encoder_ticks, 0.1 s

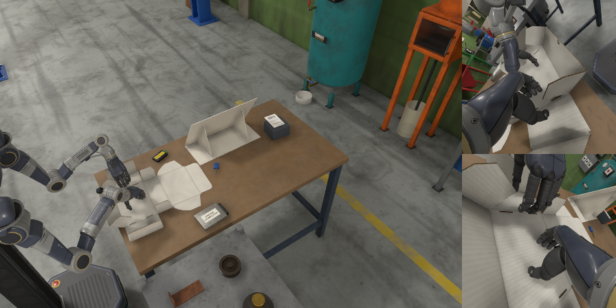R joints 12 26 -49 84 23 -63 -6, 491 26 817, 1 1 -100, 73 68 1, 58, tips 15 11 124, 21 83 125, 4 83 125, -12 83 121, -27 85 109. L joints 18 27 -13 83 45 -103 -85, 473 161 856, 9 0 -100, -2 100 0, 44, tips 15 -17 124, 21 -76 126, 4 -76 125, -12 -76 122, -28 -79 109. Torso joints 604. Base. Camera 419 -1184 2186, 34 64 -69, 86 -50 -4
2180,2338,1493,3004,2308,1326,1983,58,15,11,124,21,83,125,4,83,125,-12,83,121,-27,85,109,2258,2352,1902,2989,2556,876,1083,44,15,-17,124,21,-76,126,4,-76,125,-12,-76,122,-28,-79,109,604,0,0,2048

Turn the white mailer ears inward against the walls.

2187,2323,1490,2988,2306,1344,1970,63,14,4,124,21,82,125,4,83,126,-12,84,121,-27,85,109,2242,2423,1905,2905,2564,902,1073,45,15,-17,125,21,-76,126,4,-76,125,-12,-77,122,-28,-79,109,603,0,0,2048
